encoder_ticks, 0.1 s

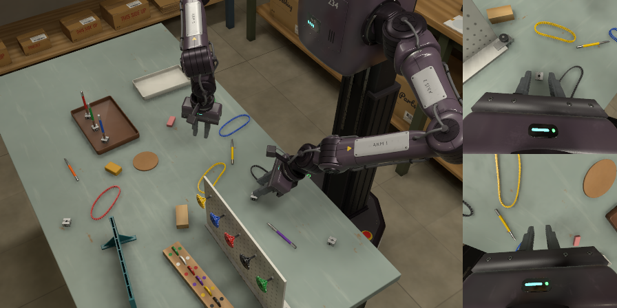R joints 81 25 -97 90 -84 -13 110, 476 -107 88, 4 -10 -99, 72 -69 10, 23. L joints 71 69 -115 120 -12 -16 70, 429 147 57, 43 -48 -76, -74 -67 1, 35. Torso joints 772. Base. Camera 977 905 1191, -35 -59 -73, -85 53 -1
2971,2333,945,3076,1095,1904,3298,23,2860,2834,744,3410,1907,1860,2846,35,772,0,0,2048

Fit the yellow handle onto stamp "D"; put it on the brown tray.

3023,2190,831,3024,1113,2025,3305,23,2862,2835,745,3412,1905,1860,2847,35,771,0,0,2048
